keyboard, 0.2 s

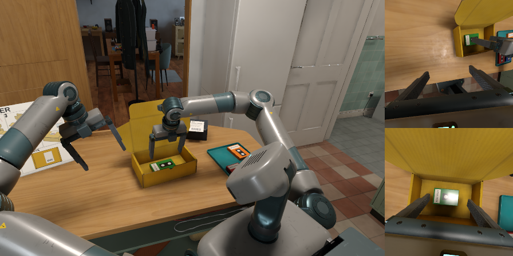R -87 634 904, -13 95 28, 90 0 43, 120. L -280 521 703, 30 94 16, 84 -34 42, 128. Base. Camera 1631, 2 49 87, 100 -5 0

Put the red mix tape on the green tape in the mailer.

R> d52 r9 s3 e11
